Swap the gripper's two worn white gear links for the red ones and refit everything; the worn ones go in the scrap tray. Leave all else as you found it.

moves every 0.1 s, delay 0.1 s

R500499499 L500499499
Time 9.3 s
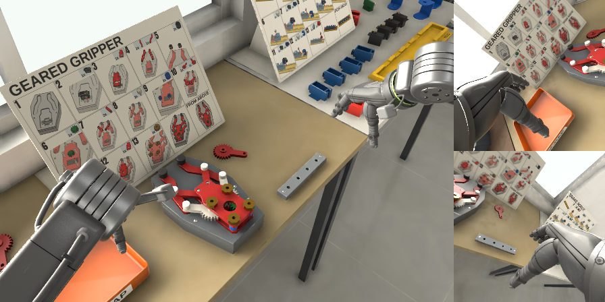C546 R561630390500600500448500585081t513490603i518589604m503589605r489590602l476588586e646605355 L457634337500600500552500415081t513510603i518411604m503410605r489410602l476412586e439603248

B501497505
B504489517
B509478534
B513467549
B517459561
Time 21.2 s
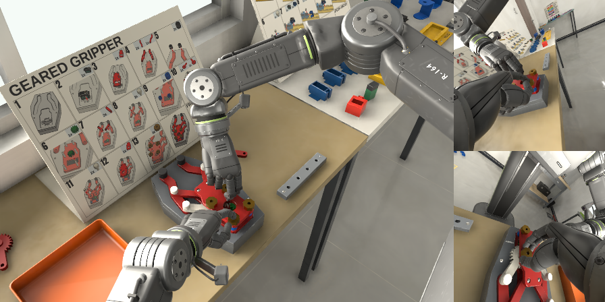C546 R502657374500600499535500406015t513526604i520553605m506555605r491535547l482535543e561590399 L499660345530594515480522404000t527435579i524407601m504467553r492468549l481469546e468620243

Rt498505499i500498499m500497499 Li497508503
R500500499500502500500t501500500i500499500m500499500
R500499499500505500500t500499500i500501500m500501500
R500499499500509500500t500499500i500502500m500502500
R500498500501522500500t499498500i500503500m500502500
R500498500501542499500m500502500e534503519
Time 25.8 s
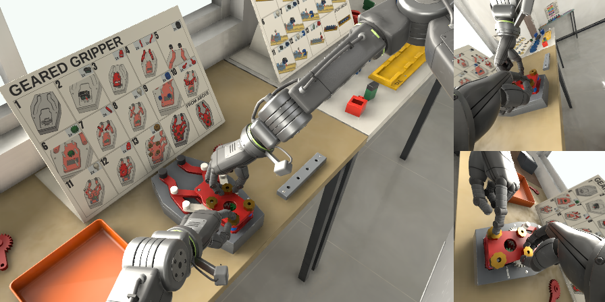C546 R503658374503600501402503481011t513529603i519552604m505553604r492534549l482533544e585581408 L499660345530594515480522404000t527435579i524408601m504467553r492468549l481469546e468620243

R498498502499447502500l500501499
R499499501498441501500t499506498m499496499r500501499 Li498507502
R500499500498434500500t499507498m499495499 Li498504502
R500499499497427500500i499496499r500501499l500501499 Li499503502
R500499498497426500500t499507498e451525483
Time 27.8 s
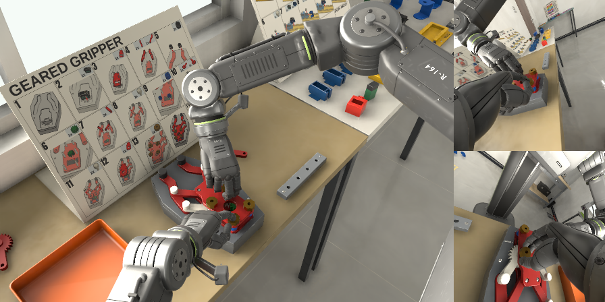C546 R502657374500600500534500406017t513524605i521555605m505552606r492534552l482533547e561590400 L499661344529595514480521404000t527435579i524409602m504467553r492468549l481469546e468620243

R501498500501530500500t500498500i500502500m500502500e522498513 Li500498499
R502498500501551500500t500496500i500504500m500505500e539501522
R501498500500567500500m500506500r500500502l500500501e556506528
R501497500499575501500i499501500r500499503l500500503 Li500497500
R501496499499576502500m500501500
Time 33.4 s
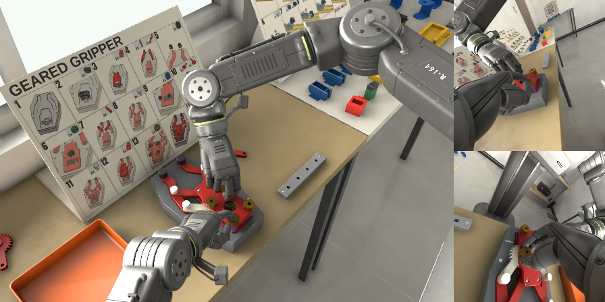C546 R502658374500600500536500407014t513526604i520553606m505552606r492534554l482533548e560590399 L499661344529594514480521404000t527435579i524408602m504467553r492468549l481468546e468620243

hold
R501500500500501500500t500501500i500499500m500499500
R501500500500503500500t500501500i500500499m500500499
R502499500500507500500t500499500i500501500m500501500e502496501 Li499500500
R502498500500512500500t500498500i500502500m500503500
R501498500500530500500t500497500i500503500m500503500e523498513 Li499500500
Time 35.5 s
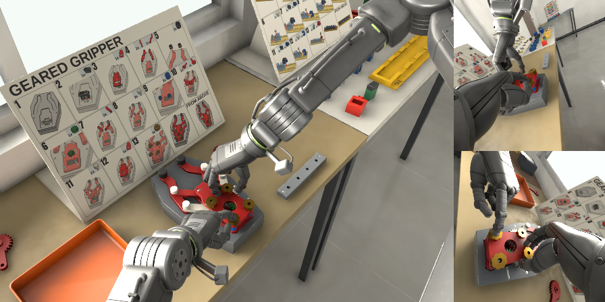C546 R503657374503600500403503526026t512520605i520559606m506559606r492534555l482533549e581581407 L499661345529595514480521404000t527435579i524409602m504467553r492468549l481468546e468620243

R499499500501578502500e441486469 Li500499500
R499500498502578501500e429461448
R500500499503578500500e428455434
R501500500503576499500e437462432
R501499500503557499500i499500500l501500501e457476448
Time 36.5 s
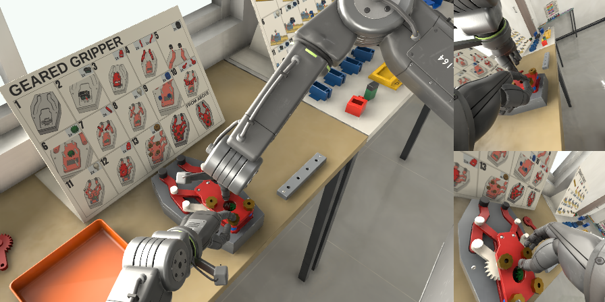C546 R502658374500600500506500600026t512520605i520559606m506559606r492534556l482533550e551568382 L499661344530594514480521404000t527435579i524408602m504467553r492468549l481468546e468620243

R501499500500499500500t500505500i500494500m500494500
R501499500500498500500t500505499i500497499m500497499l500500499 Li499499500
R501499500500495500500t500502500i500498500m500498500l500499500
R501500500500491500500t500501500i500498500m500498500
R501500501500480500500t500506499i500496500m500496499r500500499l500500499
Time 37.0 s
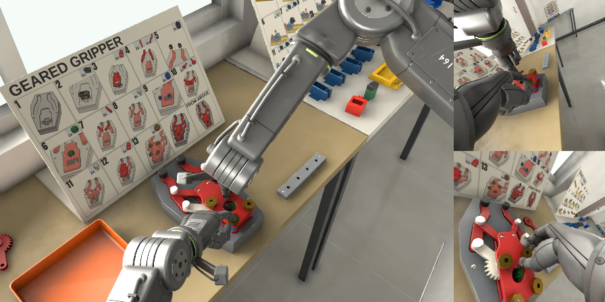C546 R502658374500600500499500600019t513523605i520555606m506555606r492534556l482532550e552567382 L499661344530594514480521404000t527435579i524409602m504467553r492468549l481468546e468620243

R501499501500460500500t501510497i500494498m499494498r500500497l500500498e520491514
R502500500499441500500t501512496i499495498l501500498e536502534
R502500499499428500500t500513496i499496499m500494498r500500498l501500498e555523556 Li499498500
R502500499499423500500r500500498l501500498e569545568
R502499501500422501500t498511497r500500498l500500498e574552562
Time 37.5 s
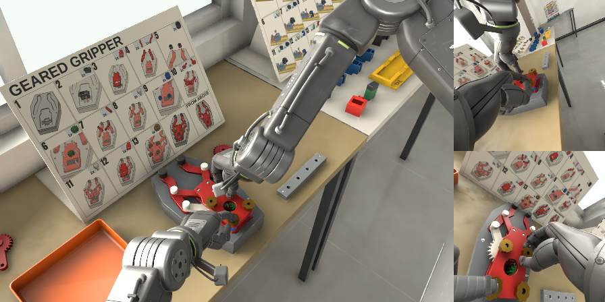C546 R502658373502600499433502574011t514529603i519552605m505553605r492534552l483533547e566571397 L499661344529595514480521404000t527435579i524408602m504467553r492468549l481468546e468620243

R502499502500424502500t498506498i500496498r500500498l500500498e566542544
R502499502500428502500t499506498i500496499r500500498l500500498e551527527 Li499498499
R502499502499432502500t499507498i500497499r500500498
R501498502499439502500r499500498l500501498e518504506 Li499498499
R499498503499445503500m500494498r499501498e512521508
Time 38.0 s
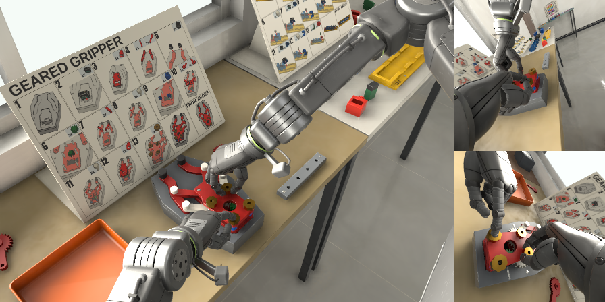C546 R503658374503600501401504484007t515532603i520549604m505553605r492534549l482533544e585581408 L499661344529594514480521404000t527435579i524407602m504467553r492468549l481469546e468620243

R497498502499449503500t498504499m500495499e509544511 Li499499500
R498498502499445502500t497502499i500500501m500497499r500501499l500501499
R499499502498437501500t495500500i500502501m500499500r500501499l500501500 Li500499499
R499499501498429501500t494499500r500501501l500501501
R499499500497425501500m500499500r500500502l500500502e455526487 Le500501501
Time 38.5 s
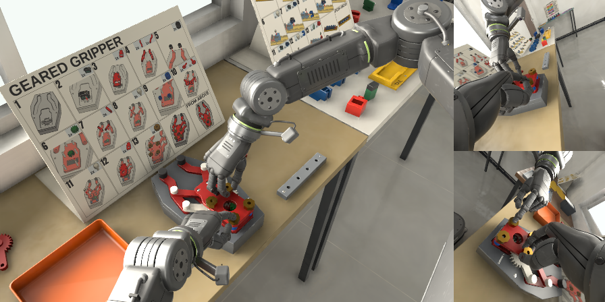C546 R503658374502600503443503418011t516529604i520551605m505553605r491536548l482534543e583597410 L500661344529595514480521404000t527435579i524407602m504467553r492468549l481468546e468620243

R499499499497428501500t496500500m500498499r500499503l500499502e447513481 Li500500499
R500499498497434500500t499500500l500499502e446494476 Li499500500e500500502
R501499497498441500500r500499502l500499502e444471470 Li499501500
R501498498499457500500i500499500r500500502e454462471
R501498500r500500502l501500502 Li499501501
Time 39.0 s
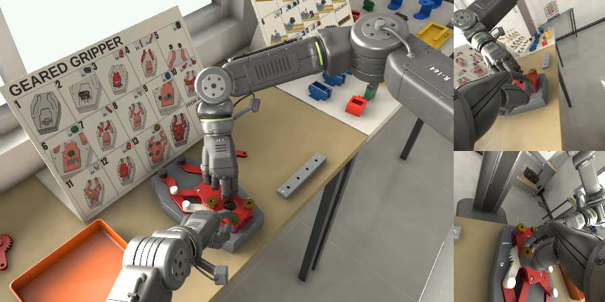C546 R502658374500600500527500404013t513525604i520551605m505551605r492534552l482533547e563593402 L499661344530594514480521404000t527435579i524408601m504467553r492468549l481468546e468620243

Rt500501500r500500502 Li499499500
Rm500500501 Li499500501
Rl500500501
hold
hold
Rm500499499 Li499499500
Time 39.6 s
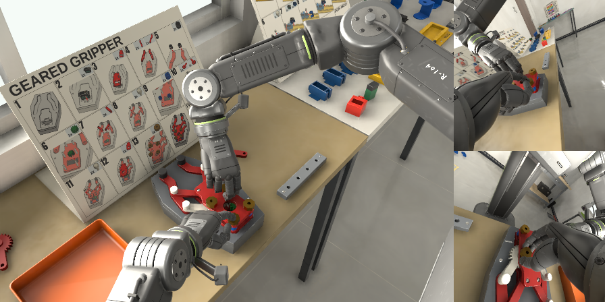C546 R502657374500600500535500406017t512524605i521554606m505553605r492534554l482533549e560590399 L499661344530594514480521404000t527435579i524408603m504467553r492468549l481468546e468620243

Ri500499500
R501500500500501500500t500501500i500499500m500499500 Li499499499
R501499500500504500500t501500500i500500499m500500501 Li500498499
R501499500500508500500t500499499i500501499m500501500
R501498500500517500500t500498500i499502500m500502500
R501498500500536500500t500498500i499502500m500503499e527500516 Li499498500
R501498500500556500500t500497500i499504500m500505499e545507525
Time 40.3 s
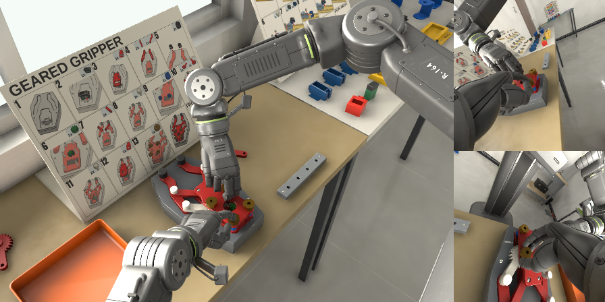C546 R502657374500600500519500402022t512522605i520556606m505555606r492534554l482533549e564589401 L499661344530594514480521404000t527435579i525408602m504467553r492468549l481468546e468620243

R501498500500569500500i500503500r500500501l500500501
R501497500500575501500m500502500
R501497500499574501500t501500500r500500501e543477511 Li498498499
R500498498499570502500
R500498497498557502500r500499501
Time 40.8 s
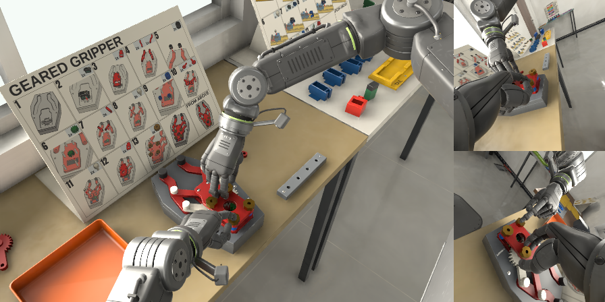C546 R502657375502600502429503430026t513520604i520559606m505559605r492534555l482533550e582584408 L499660344530594515480521404000t527435579i525408602m504467553r492468549l481468546e468620243

R500497497498543502500e490442476
R501498499499533501500e484451474 Li497498499
R502499500499528500500e488468481
R502499499500527500500e500495498 Li497499500
R502500498500530500500e510523514 Li497498500
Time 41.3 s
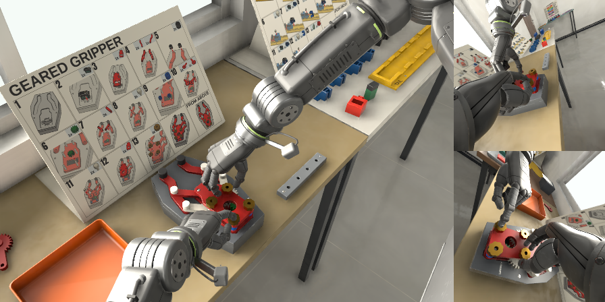C546 R502657374501600500404501471026t513520604i520559606m505559605r492533555l482533550e579567401 L499661344530594515480521404000t527435579i525407601m504467553r492468549l481468546e468620243

R500500499500544500500e513551525
R499499502501560501500e501552520 Li496499500
R499498504501572502500
R499498503502577502500e458513488
R499499500502578502500e440485468
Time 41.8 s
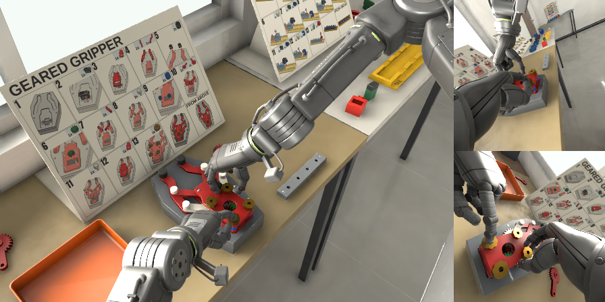C546 R502657374502600499413502550026t513520604i520559606m505559605r492533555l482533550e577582406 L500660344530594515480522404000t527435579i525408602m504467553r492468549l481468546e468620243

R500501499502578500500e430463448
R500501500502578500500e430454433 Li496498500
R501500500503573499500e440460432
R501498501503553500500e460474449
Li496497499
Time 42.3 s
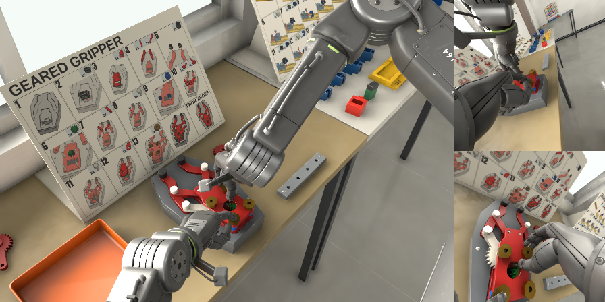C546 R502658374500600499495501600026t513520604i520559606m505559605r492533556l482533550e553568385 L499661344530594515480522405000t527435579i525407602m504467553r492468549l481468546e468620243

hold
hold
hold
Ri500498500m500499500
R501500500500499500500t500505500i500494500m500495500
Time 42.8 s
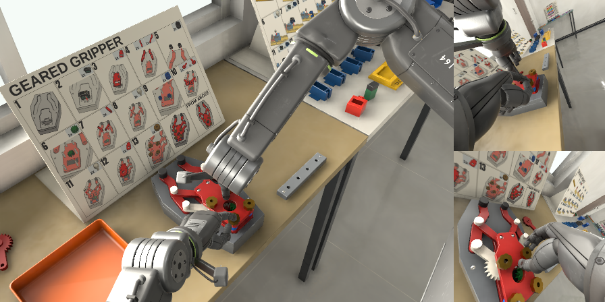C546 R502657374500600501505499600026t513520604i520559606m505559605r492533556l482533550e551567382 L499660344530594515479522405000t527435579i524407602m504467553r492468549l481468546e468620243

R501500500500497500500 Li498499499
R501500500500493500500t500503500i500498500m500498500
R501500501499486500500t500504499i499497499m500498499 Li498500499
R501500501499468500500t500508498i499495498m500496498r500500498l500500498 Li498502500
R501500501499448500500t500507498
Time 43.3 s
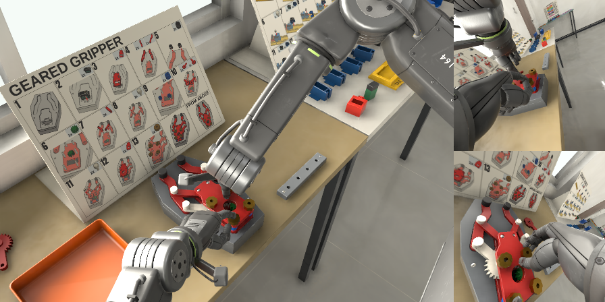C546 R502657374500600500496500600018t513524604i520553605m505555605r492533555l482533550e553566383 L499661344530594515480521404000t527435579i523404600m504467553r492468549l481468546e468620243

R502500500499432500500t500508498i500497499r500500497l501500498e547514547 Li498504502
R502500499499425500500t500509497l501501498e563538564 Li498505502
R502500500500422501500t500510497i500497499m500497499r500500498e573552567
R502500501500423502500i499495499m500496499r500500498l500500498e570549553 Li499503501
R502499502500426502500t499509498m500495499r500500498l500500498e559536535 Li499503501
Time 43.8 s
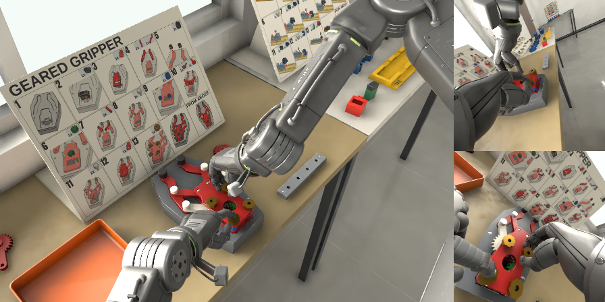C546 R502658374502600499417502556015t514526604i520553605m505554605r492533552l482534546e575577404 L499661345530594515480521404000t527435579i523406601m504467553r492468549l481468546e468620243

R502500502500430502500r500500498
R501500502499436502500r500500498l500500498e522502507 Li499503502
R500499503499443503500t499509497i499494498m500494498r500501498e513512506
R498498503499448503500i499494499m500494498l500501499e511534510 Li499504502
R498499502499447502500t498507498r500501499e504550510 Li499506502
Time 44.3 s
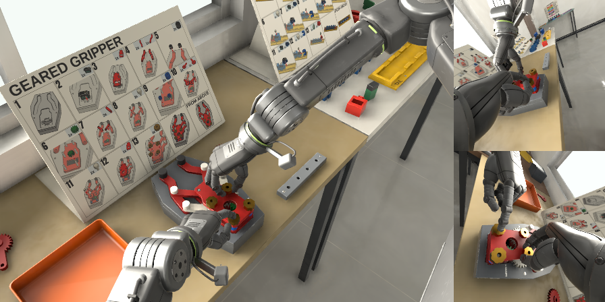C546 R503658374503600501405503468009t514529603i520550604m505552604r492534549l482534544e586584409 L499661344530594515480522404000t527435579i524405601m504467553r492468549l481468546e468620243

R499499502498440501500i500496499m500496499r500501499
R500499501498432501500t498506499m500498500
R500499500497426501500t497504499i499497499m500499500r500501499e461532491
R500499499497426501500t498502499i499497499m500500499r500501500e450519484 Li499506502
R500499498497432500500t499500500i499498500m500500499r500500501l500499501e446501478 Le500500503
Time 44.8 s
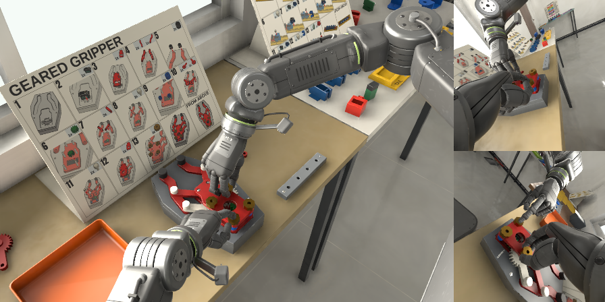C546 R502658375501600502463502407010t515529604i520552605m505551605r492535547l482535543e577600409 L499660345530594515480522404000t527435579i524407601m504467553r492468549l481468546e468620243

R500500497498438500500t499500500m500501500r500500503l500499502e444478472
R500499498499450500500r500499503l500499503e448463469
R501499500500468500500t500501500r500499503 Li498506503
Ri500500499l500500502e480480485
Rt499502499i500499499r500500502
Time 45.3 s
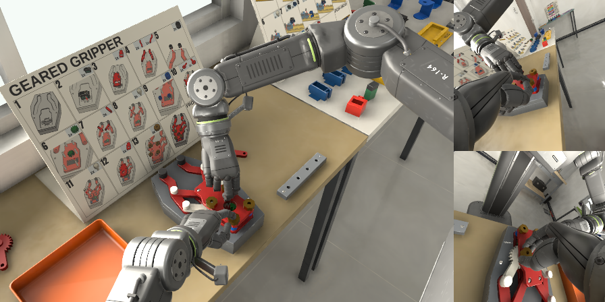C546 R502658374500600500533500406014t515525605i520551606m505553605r492534551l482534546e561591400 L499660344530594515480522404000t527435579i524407602m504467553r492468549l481468546e468620243

Rt498501499 Li499505502
Rt498501500l500499501
Rt498505499i499496499m500496499
Rt499506499l501500500
R500499500500501500500t500503500i500498500m500498500l500501499
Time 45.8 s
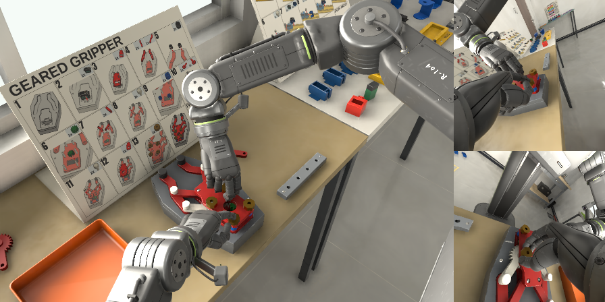C546 R502658374500600500535500406016t514525605i520552605m505554605r492535553l482533548e560589399 L499660344530594515480522404000t527435579i525407602m504467553r492468549l481468546e468620243

R500499500500503500500t500500499i500501500m500501500 Li498505501
R500499500500507500500t500499500m500502500
R501498500500512500500t500498499i500502499m500502499
R501498500500530500500t500497500i500502500m500502500 Li498507502
R501498500500550500500i500503500m500503500e542507524
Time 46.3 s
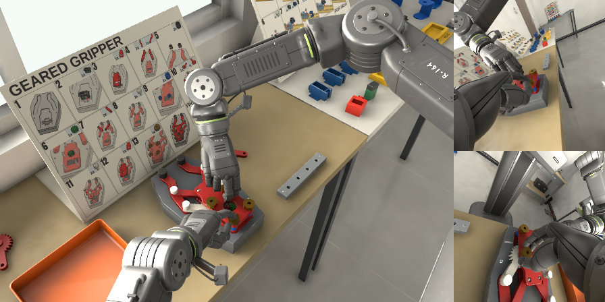C546 R502657374501600501516501401022t515522604i520556605m505557605r492535553l482534547e563589401 L499660345530594515480522404000t527435579i525407601m504467553r492468549l481468546e468620243

R501498500500567500500m500502500e555507528 Li497507502
R501498500500574501500
R501497500500575501500t499499500i500502500r500500501l500500501
R500497499499572502500l500499502 Li498508502
R500497497498561502500e511450490 Li498508503
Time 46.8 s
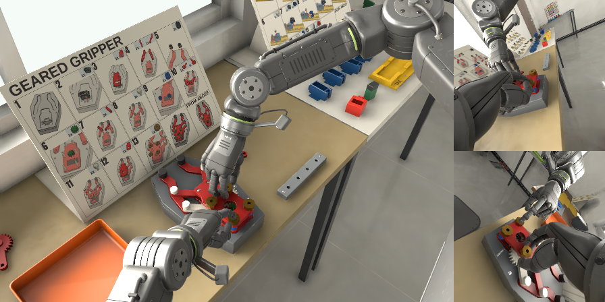C546 R502657375502600502433503426025t514521604i520559606m505558605r492535553l482534548e582584408 L500660345530594515480522404000t527435579i524407601m504467553r492468549l481468546e468620243

R500497497498547502500
R501498498499535502500t499500500r500499501e485448474
R502499499499529500500l501500501e486462478
R502499499499527500500r500500501e496486492
R502499498499528500500r500500501e508513509
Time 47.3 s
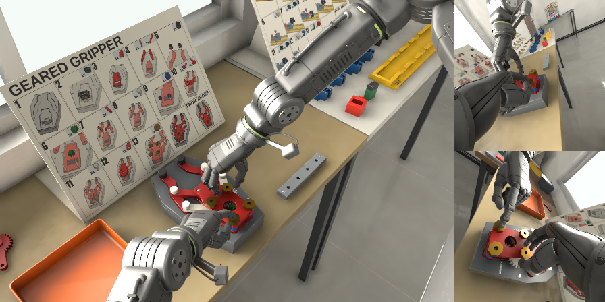C546 R502657374501600500404501472026t513520604i520559605m505558605r492534555l482533550e579567401 L499660345530594515480522404000t527435579i524407602m504467553r492468549l481468546e468620243

R501500498500540500500e513544523
R499500500501556500500e505555523
R498498502502569501500
R498498503502576502500e463522493
R499499500502578502500e444494474
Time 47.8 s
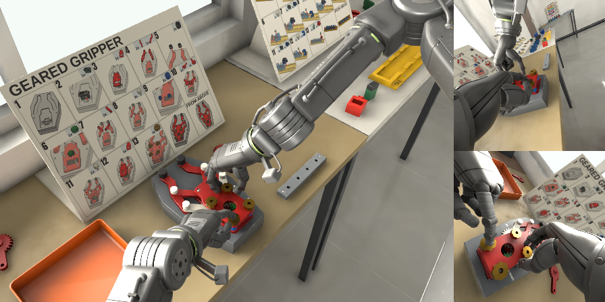C546 R502657374502600499410502544026t513520604i520559605m505559605r492534555l482533550e578582406 L499660345530594515480522404000t527435579i524408602m504467553r492468549l481468546e468620243

R500500499502578501500e433470454
R501501499502578500500e430455437
R501500500503577499500e436457430
R501499500503559499500e453470443 Li498507502
R501498500502536499500
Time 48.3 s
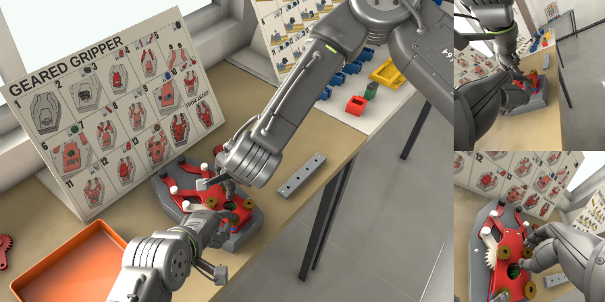C546 R502658374500600500498500600026t513520604i520559605m505559605r492534555l482533550e554569386 L499660344530594515480522404000t527435579i524407602m504467553r492468549l481468546e468620243

hold
hold
R501500500
hold
Rt500504500i500495500m500496500
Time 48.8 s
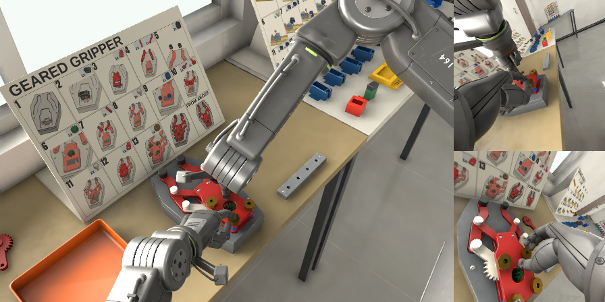C546 R502657374501600500506500600026t513520604i520559605m505559605r492534555l482533550e551567382 L499660345530594515480522404000t527435579i524408602m504467553r492468549l481468546e468620243

R501500500500498500500t500505500
R501500500500496501500i500495500m500496500
R501500500500492501500t500504499i499499499m500499499 Li498508503
R501500501500482500500t500508498i499497499m500498499r500500498l500500498
R500500501500462500500t500511496i499496498m500497498e518490511
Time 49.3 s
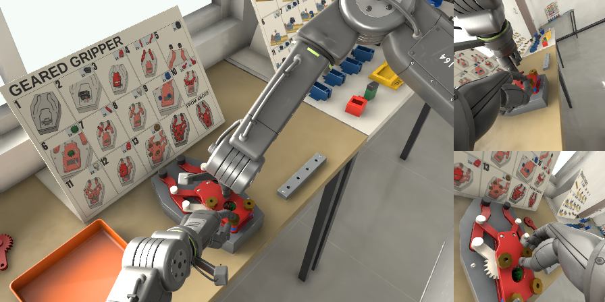C546 R502658374501600500493500600018t513524604i520554605m505555604r492534554l482533549e552567383 L499660344530594515480522404000t527435579i524407602m504467553r492468549l481468546e468620243

R501500501499442500500t500510497r500500497l500500498e535499531
R501500500499429500500t500511497i499495499m500496499l500500498e553521554
R502499500499424500500r500500498e568544568
R502499500500422501500r500500498l500500498e574552564
R502499502500424502500m500495498r500500498e568547548
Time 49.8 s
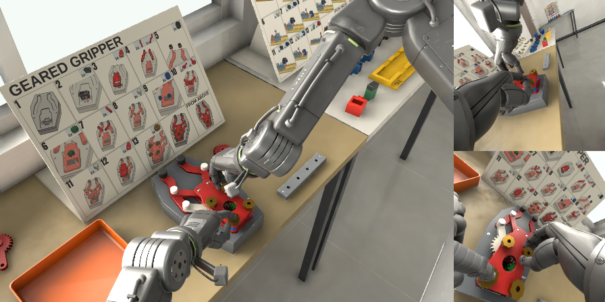C546 R502658373503600499414503551013t514527604i519552605m505554604r492534551l482533546e571575401 L499660345530594515480522404000t527435579i524408602m504467553r492468549l481468546e468620243

R502499502500427502500r500500498l500501498e553529529 Li497508502
R502500502499431502500t498508498i500496499m500495499r500500498
R501499502499438503500t497508498l500501498e520501506
R499499503499445503500m500494498r499501498e514518508
R498499503499449503500i500494499m500494498l500501499e510542511
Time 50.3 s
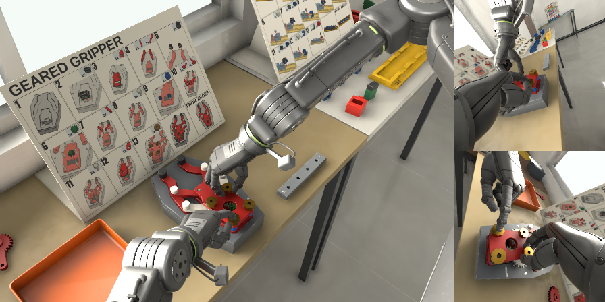C546 R503658374502600501404503471013t514528604i520553605m505554605r492534548l482534543e585581409 L499660344530594515480522404000t527435579i524408602m504467553r492468549l481468546e468620243

R499499503499446502500t497507498
R500499502498438501500i499495498r500501499
R499500502498430500500t495508497i499496498m500495498 Li499507502
R499500501497425500500t495505498i499497499m500496498r500501500e456529489
R499499500497427501500t495506498i499495499m500494498e448514482 Le500501501
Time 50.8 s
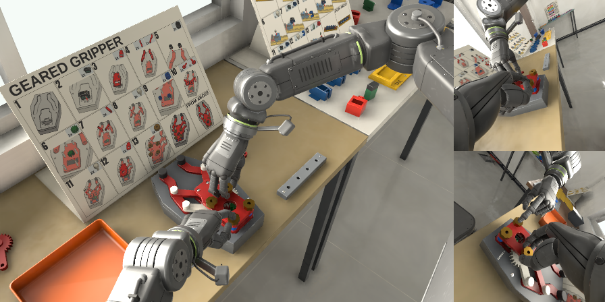C546 R503658374501600502459503409015t515527604i521554605m505555605r491535547l482535543e580599410 L499660345530594515480522404000t527435579i524408602m504467553r492468549l481468546e468620243

R499499499497433501500t495508498i499494499m500493498r500501500e447497477
R499500498498440500500e445472470
R499499499499456500500m499493498e453464471
R499499500500474500500i499497499m499495498
Rt501508498i499497499m500497499 Li498506502
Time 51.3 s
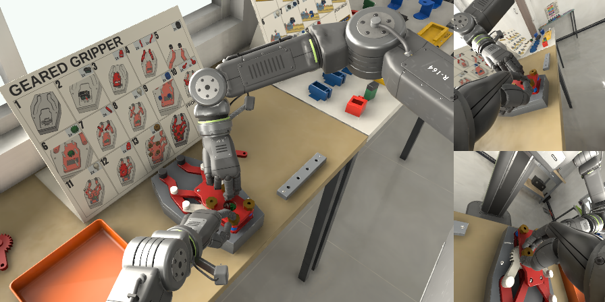C546 R502658374500600500534500406013t513527604i520552605m505553605r491536547l482535543e562591400 L499660345530594515480522405000t527435579i524408602m504467553r492468549l481468546e468620243

Rt499500500i499500500m501500500r500499501l500499501
Rm500499500r500498503l500499503 Li498506502
Rr500498505l500499504 Li498505502
Rt499501500i500499500m500499500r500500502l500499502 Li498505502
R500499500500502500500t500501500i500499500r500500499l500500499 Li498505502
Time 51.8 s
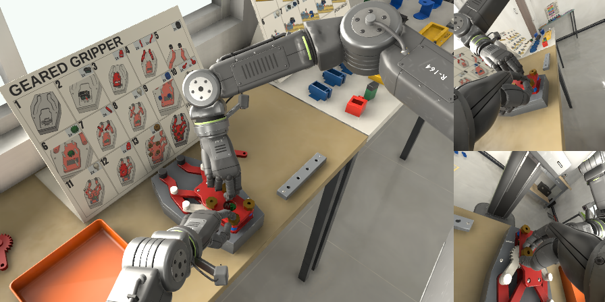C546 R502658374500600500535500406016t514525605i520553606m505554605r492534551l482534546e561590399 L499660344530594515480522404000t527435579i524408602m504467553r492468549l481468546e468620243

R500499500500504500500t500501500i500500499m500500499
R500499500500508500500t500500499i500501499m500501499r500500498 Li498505502
R500498500500517500500t500499500i500501500m500502500l500501499e509494505
R500498499500536500500t499498500i500502500m500502500e527500516
R501498499500556500500t499496500i500504500m500504500r500501499l500500499e546506525
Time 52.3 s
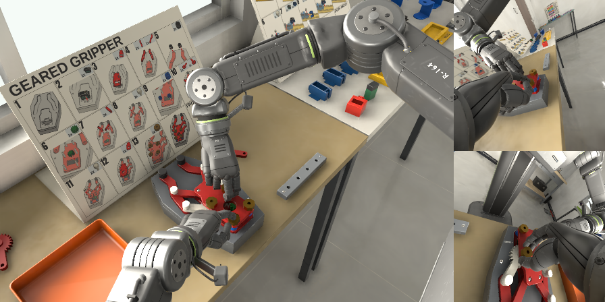C546 R502657374501600501511501401021t514523605i520556605m506557605r492535548l482535544e564589401 L499660344530594515480522405000t527435579i525407602m504467553r492468549l481468546e468620243

R501497500500570500500m500502500
R501497501500575501500r500500501l500499501
R501497500499576501500r500500503l500500502
R500498498499572502500l500500502e519445492
R500498497498558502500r500500502
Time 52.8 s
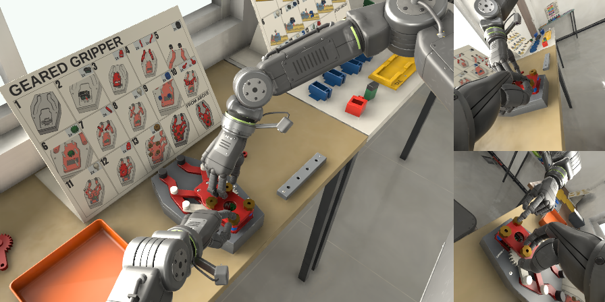C546 R502658375502600502427503431026t514520605i520559605m506559605r492535550l481534546e582582408 L499660345530594515480522404000t527435579i524408602m504467553r492468549l481468546e468620243

R501497498499543502500t499500500r500500502l500500501e488440473
R502497499499532501500l500500501e489460479
R502498499499527500500r500500502l500500501e495480489
R502499498499526500500l500500501e504504504 Li497505501
R501500498500531500500r500500502l500500501e512529517
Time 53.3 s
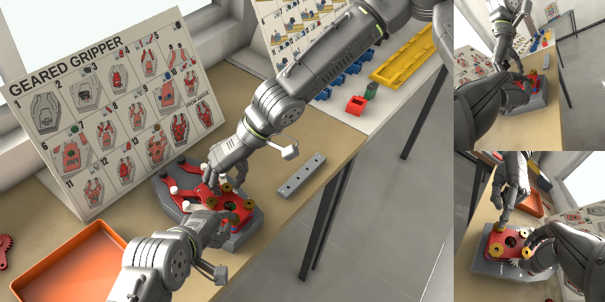C546 R503657374502600500403502475026t513520605i520559605m506559605r492535553l481534547e579567401 L499660344530594515480522404000t527435579i524407602m504467553r492468549l481468546e468620243

R500500499501546501500r500499503l501499503e513553525
R499499502501561501500r500499502
R498498504501573502500l501499502 Li497506502
R498498503501577502500e455512486 Li498507502
R499500500502578501500e438486467
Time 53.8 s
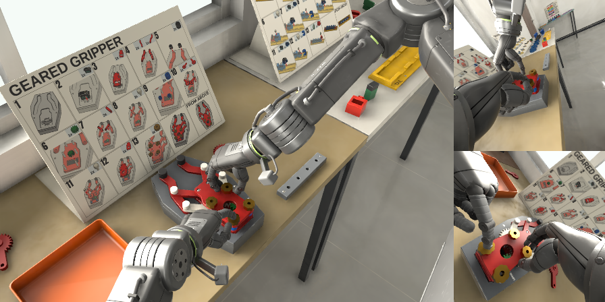C546 R502657374502600498414502552026t513520605i520559605m506559605r492534555l482533550e577582406 L500660345530594515480522404000t527435579i524408601m504467553r492468549l481468546e468620243

R500501499502578500500e430463447 Li498507503
R501501499503578499500e430455433 Li497506503
R501499500503572499500e442461433 Li497507503
R501498500503550500500 Li497506502
R501499500502527500500
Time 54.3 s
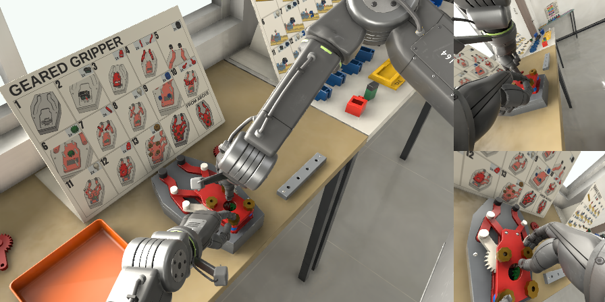C546 R502658374500600500501500600026t513520605i520559605m506559605r492534555l482533550e553568385 L499660344530594515480522405000t527435579i524407602m504467553r492468549l481468546e468620243

hold
hold
Li498507502
Rt500502500m500498500
Rt500505500i500496500m500494500
R501499500500498500500t500505500
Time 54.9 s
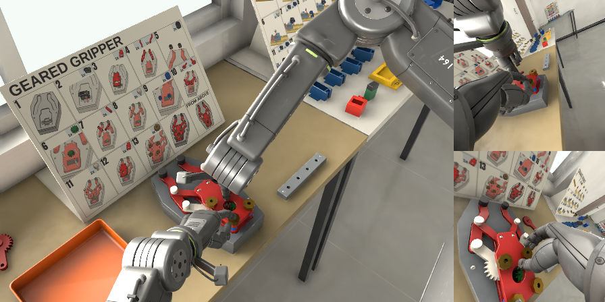C546 R502658374500600500505500600023t513522605i520558605m506557606r492534555l482533550e551568382 L499660344530594515480522404000t527435579i524408602m504467553r492468549l481468546e468620243

R501499500500494500500i500495500
R501499500500490500500t500503499i499500500m499498499e504495501
R501499501500474500500t500507498i499499499m499497498r500500498l500500498
R501499501499454500500t500508498m500496498
R501500500499436500500t500506499m500497499r500500497l501500498e542508542
